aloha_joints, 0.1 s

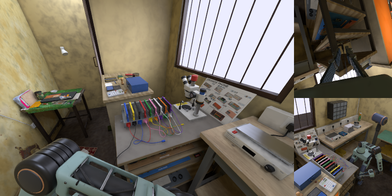R joints -56 64 19 105 -68 89 -4, 342 228 711, 62 -70 -35, 75 66 1, 21. Torso joints 227. Base. Camera 6 107 1391, 83 -27 -48, -31 -95 0
[-0.980, 1.116, 0.325, 1.838, -1.185, 1.557, -0.077, 0.15, 0.227, 0.000, 0.000, 0.000]

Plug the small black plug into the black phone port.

[-0.986, 1.128, 0.298, 1.876, -1.228, 1.542, -0.037, 0.15, 0.227, 0.000, 0.000, 0.000]
